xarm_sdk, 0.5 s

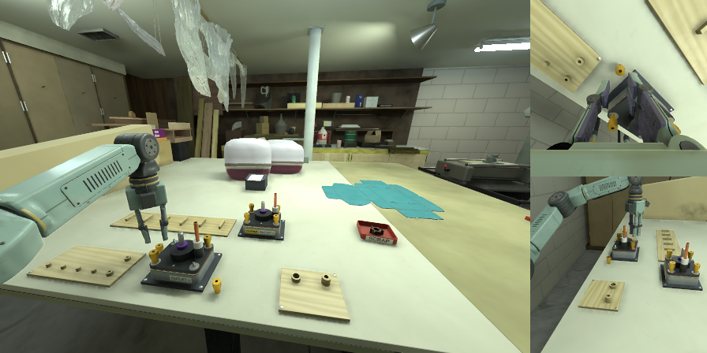R 765 91 79, 0 0 -100, 23 -97 0, 29. Base. Camera 243 -35 377, 89 -36 -28, -37 -93 0
arm.set_servo_cartesian([764.8, 91.4, 79.1, 179.8, 0.3, 13.4])
arm.set_gripper_position(204)
base.move(0.0, 0.0, 0.0)

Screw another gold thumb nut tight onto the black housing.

arm.set_servo_cartesian([777.9, 92.8, 70.0, 180.1, 0.0, 42.3])
base.move(0.0, -0.1, 0.0)
